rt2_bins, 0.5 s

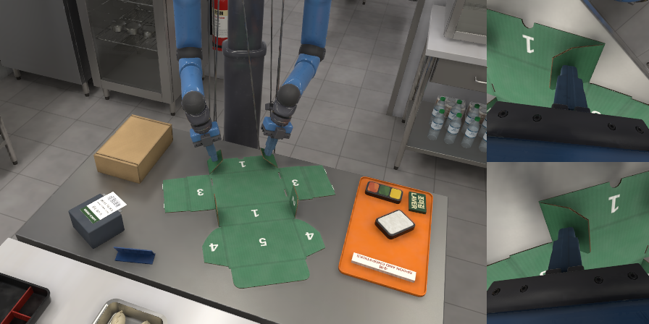R 356 -145 56, 7 27 -96, -9 96 27, 0. L 338 49 56, 13 -26 -96, -8 96 -27, 0. Base. Camera 1594 -186 1111, -75 9 -66, 9 100 3

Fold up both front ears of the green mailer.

0 126 149 101 125 128 128 255 130 107 100 132 129 128 252 128 128 128
